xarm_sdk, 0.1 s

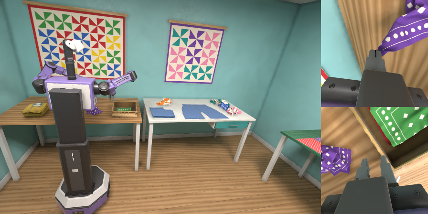R 462 -259 196, 22 -2 -98, -39 -92 -7, 27. L 589 32 229, 59 11 -80, -79 26 -55, 1. Base. Camera -1305 -464 881, 90 -20 -39, -17 -98 9
right.set_servo_cartesian([462.3, -258.5, 196.1, -175.9, -12.0, -23.9])
right.set_gripper_position(242)
left.set_servo_cartesian([589.5, 31.8, 228.6, -145.4, 14.2, -98.6])
left.set_gripper_position(12)
base.move(0.0, 0.0, 0.0)

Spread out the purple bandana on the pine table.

right.set_servo_cartesian([462.0, -258.2, 196.2, -175.9, -12.0, -23.9])
left.set_servo_cartesian([606.5, 57.1, 200.5, -146.1, 13.9, -99.3])
left.set_gripper_position(0)
